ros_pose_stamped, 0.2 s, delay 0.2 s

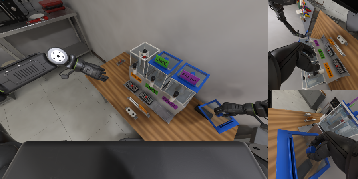R 299 -526 206, 2 0 -100, 42 91 0, 19, tips 13 21 104, 20 52 105, 5 54 105, -8 36 47, -18 35 43. L 458 176 372, 50 -28 -82, 51 86 3, 30, tips 12 -18 105, 20 -60 105, 5 -60 105, -8 -34 55, -18 -33 50. Base. Head 0 57. Camera 122 -1 762, 54 0 -84, 0 -100 0
right_pose: {position: {x: 0.2989, y: -0.5265, z: 0.2057}, orientation: {x: 0.214, y: 0.977, z: 0.000, w: 0.009}}
right_gripper: {position: 0.0188}
right_thumb: {thumb_x: 0.0126, thumb_y: 0.0213, thumb_z: 0.1043}
right_index: {index_x: 0.0199, index_y: 0.0516, index_z: 0.1053}
right_middle: {middle_x: 0.0053, middle_y: 0.0536, middle_z: 0.1050}
right_ring: {ring_x: -0.0083, ring_y: 0.0357, ring_z: 0.0472}
right_little: {little_x: -0.0182, little_y: 0.0347, little_z: 0.0431}
left_pose: {position: {x: 0.4581, y: 0.1759, z: 0.3717}, orientation: {x: 0.258, y: 0.918, z: -0.068, w: 0.294}}
left_gripper: {position: 0.0299}
left_thumb: {thumb_x: 0.0124, thumb_y: -0.0179, thumb_z: 0.1048}
left_index: {index_x: 0.0198, index_y: -0.0603, index_z: 0.1050}
left_middle: {middle_x: 0.0050, middle_y: -0.0604, middle_z: 0.1052}
left_ring: {ring_x: -0.0084, ring_y: -0.0343, ring_z: 0.0551}
left_little: {little_x: -0.0178, little_y: -0.0326, little_z: 0.0500}
base: {forward: 0.0000, left: 0.0000, turn_left: 0.000}
head: {pan: 0.002, tilt: 0.999}

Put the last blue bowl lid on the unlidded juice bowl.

right_pose: {position: {x: 0.3289, y: -0.5379, z: 0.1608}, orientation: {x: 0.274, y: 0.962, z: 0.003, w: 0.014}}
right_gripper: {position: 0.0042}
right_thumb: {thumb_x: 0.0136, thumb_y: 0.0350, thumb_z: 0.1004}
right_index: {index_x: 0.0187, index_y: 0.0446, index_z: 0.1032}
right_middle: {middle_x: 0.0051, middle_y: 0.0469, middle_z: 0.1023}
right_ring: {ring_x: -0.0083, ring_y: 0.0358, ring_z: 0.0470}
right_little: {little_x: -0.0179, little_y: 0.0347, little_z: 0.0431}
left_pose: {position: {x: 0.4586, y: 0.1754, z: 0.3716}, orientation: {x: 0.258, y: 0.918, z: -0.068, w: 0.294}}
left_gripper: {position: 0.0302}
left_thumb: {thumb_x: 0.0126, thumb_y: -0.0180, thumb_z: 0.1049}
left_index: {index_x: 0.0198, index_y: -0.0604, index_z: 0.1050}
left_middle: {middle_x: 0.0050, middle_y: -0.0603, middle_z: 0.1052}
left_ring: {ring_x: -0.0084, ring_y: -0.0344, ring_z: 0.0546}
left_little: {little_x: -0.0176, little_y: -0.0327, little_z: 0.0501}
